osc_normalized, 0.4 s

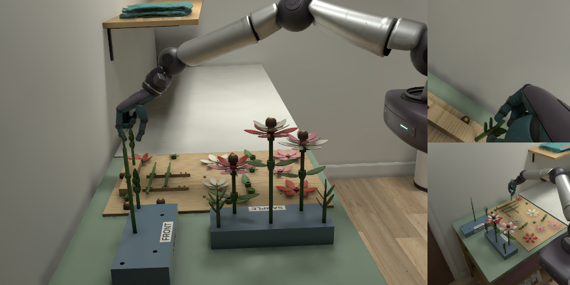R 803 -184 113, 5 9 -99, 100 3 6, 12, tips 15 28 124, 15 66 126, 6 43 74, -10 40 66, -21 39 59. Base. Camera 572 1075 532, 0 -94 -33, -100 1 -4

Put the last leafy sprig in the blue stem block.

[-0.002, 0.000, -0.036, 0.000, 0.000, 0.000, 0.77, 0.000, 0.000, 0.000, 0.000, 0.000, 0.000, 0.000, 0.000, 0.000, 0.000, 0.000, 0.000, 0.000, 0.000, 0.000, 0.000, 0.000, 0.000]
